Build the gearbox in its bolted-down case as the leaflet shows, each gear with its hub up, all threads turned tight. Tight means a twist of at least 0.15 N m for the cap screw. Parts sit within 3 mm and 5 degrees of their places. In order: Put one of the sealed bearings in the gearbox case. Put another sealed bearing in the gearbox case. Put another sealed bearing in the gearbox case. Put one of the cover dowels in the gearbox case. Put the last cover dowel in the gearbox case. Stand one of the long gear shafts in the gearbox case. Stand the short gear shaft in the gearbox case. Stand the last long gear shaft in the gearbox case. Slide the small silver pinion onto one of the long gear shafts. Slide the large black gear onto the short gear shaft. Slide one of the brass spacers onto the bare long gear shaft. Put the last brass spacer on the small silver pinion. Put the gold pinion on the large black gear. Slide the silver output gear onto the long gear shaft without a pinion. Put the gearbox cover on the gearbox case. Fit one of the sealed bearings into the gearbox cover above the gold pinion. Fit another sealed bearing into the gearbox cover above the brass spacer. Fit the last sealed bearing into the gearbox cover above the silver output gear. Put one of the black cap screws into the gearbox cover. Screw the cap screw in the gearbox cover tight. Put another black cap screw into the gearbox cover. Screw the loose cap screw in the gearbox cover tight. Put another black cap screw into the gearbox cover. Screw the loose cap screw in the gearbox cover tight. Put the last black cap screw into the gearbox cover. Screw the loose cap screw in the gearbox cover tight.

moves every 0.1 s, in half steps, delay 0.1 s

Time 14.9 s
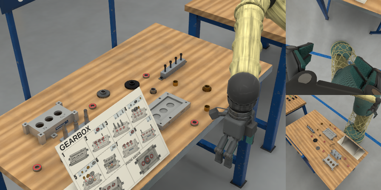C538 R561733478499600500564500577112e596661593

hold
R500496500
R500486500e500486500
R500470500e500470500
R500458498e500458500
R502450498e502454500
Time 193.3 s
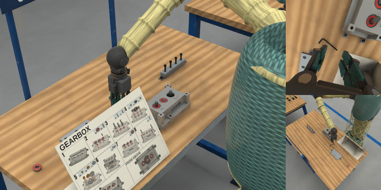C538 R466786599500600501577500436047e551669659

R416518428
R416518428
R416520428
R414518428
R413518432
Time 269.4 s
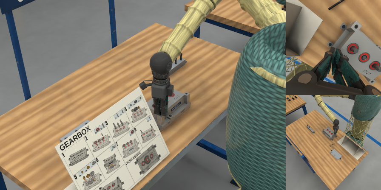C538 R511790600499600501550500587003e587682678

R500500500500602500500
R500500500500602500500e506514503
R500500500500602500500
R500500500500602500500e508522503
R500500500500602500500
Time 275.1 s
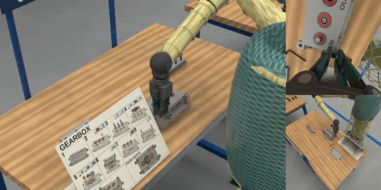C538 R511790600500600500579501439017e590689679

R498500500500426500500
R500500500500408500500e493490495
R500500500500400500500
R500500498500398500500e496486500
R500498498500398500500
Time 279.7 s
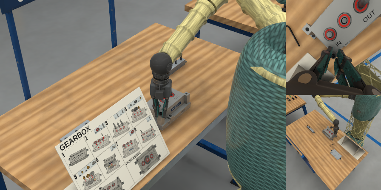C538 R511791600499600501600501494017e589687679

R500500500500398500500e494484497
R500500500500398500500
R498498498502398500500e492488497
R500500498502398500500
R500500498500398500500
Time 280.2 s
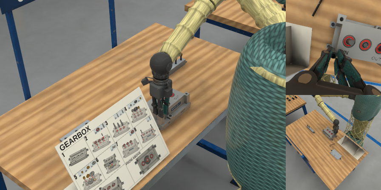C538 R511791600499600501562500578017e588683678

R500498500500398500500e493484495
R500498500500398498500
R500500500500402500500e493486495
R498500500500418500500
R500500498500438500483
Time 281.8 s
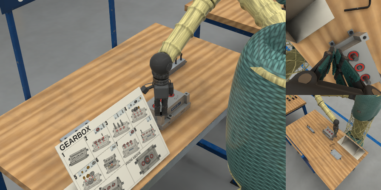C538 R511791600499600500515500599006e586680677

R500500500500602500500e506518503
R500500500500602498500
R500500500500602500500e509518505
R500500500500602500500
R500500500500602500500e509518505
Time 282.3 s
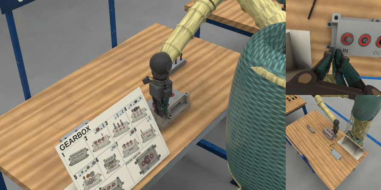C538 R511791600499600501585500553006e588684678

R500500500500602500500
R500500500500602500500
R500500500500598500500e508518503
R500500500500582500500
R500500500500562500510
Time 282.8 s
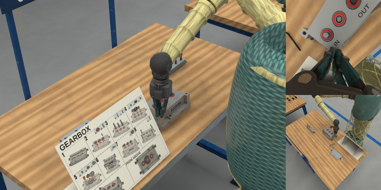C538 R511791600499600501593501462006e590688679

R500500500500534500500
R500500498500512500500
hold
hold
hold
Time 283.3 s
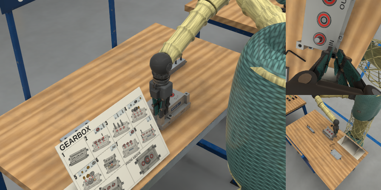C538 R511791600500600501578501437017e590689679

R500500500500476500500
R498500500500450500500e498496500
R498500500500424500500
R500500498500408500500
R502500498500400500500e494484497
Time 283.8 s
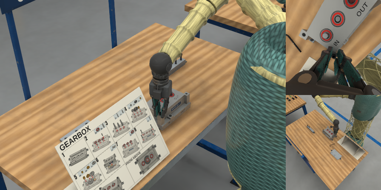C538 R511791600499600500597501475017e589688679

R500498500500398500500
R500498500500398500500e496490498
R500500498500398500500
R500500498500398500500
R498498500502398500500e489480495
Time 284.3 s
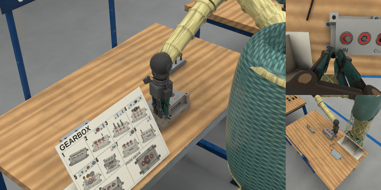C538 R511791600499600500576500565017e588684678

R498498500500398500500
R500498500500398500500e496484498
R500500500500398500500
R500500498500402500500e494488497
R500500498500418500500
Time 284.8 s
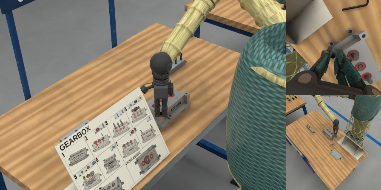C538 R511791600499600500482500598017e585678677

R500500498500438500483
R500498500500466500500
hold
hold
hold
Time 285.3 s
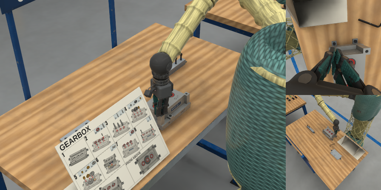C538 R511791600500600500455500589004e585677676

hold
R500500500502524500500
R500500500502550500500e506512505
R500500500500574500500
R500500500500592500500
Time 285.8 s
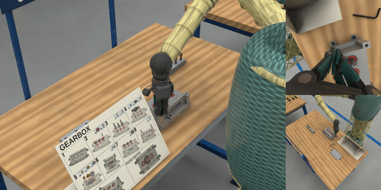C538 R511791600499600501478499598004e585678677

R500500500500600500500e506516503
R500500500500602500500
R500500500500602500500e509520505
R500500500500602500500
R500500500500602500500
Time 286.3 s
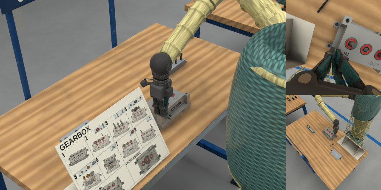C538 R511791600500600501573500569004e587683678

R500500500500602500500e509518505
R500500500500602500500
R500500500500602500500
R500500500500602500500e508520503
R500500500500598500500
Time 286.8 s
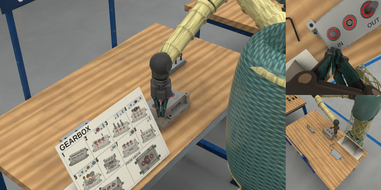C538 R511791600500600501598500480004e589687679

R500500500500582500500
R500500500500562500511
R500500500500534500500
R500502500500512500500
hold
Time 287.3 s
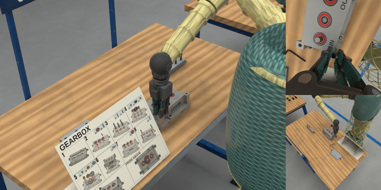C538 R511791600500600501578500437017e590689679

hold
hold
R500498498500476500500e504502502
R500500498500450500500
R500500498500426500500
R498500500500408500500e496486500
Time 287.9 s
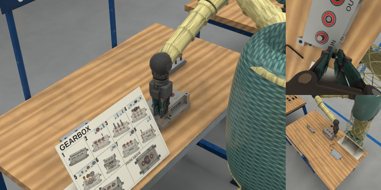C538 R512791600500600500588500452017e590689679

R500498500500400500500
R500498500500398500500
R500498498500398500500e491484495
R500500498500398500500
R498500500500398500500e494486497
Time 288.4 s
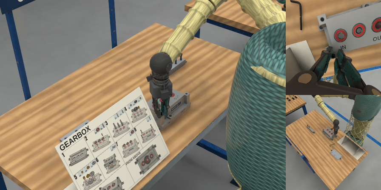C538 R512791600500600500587500549017e588683678

R498498500500398500500
R500500498500398500500e491486495
R500498498500398500500
R500500500500398500500e493486495
R500500500500402500500
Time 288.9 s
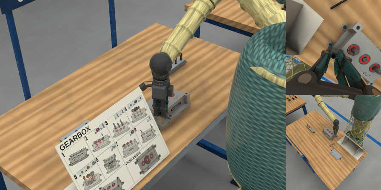C538 R511791600500600500520500598017e586680677

R500500500500418500500
R500498498500438500483e496492498
R500498498500466500500
R500500500500488500500
R500500500
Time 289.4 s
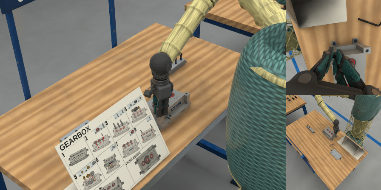C538 R511791600500600500455499589007e585677676

hold
hold
R500500500500524500500
R500500500500550500500
R500500500500576500500e507512505
R500500500500592500500
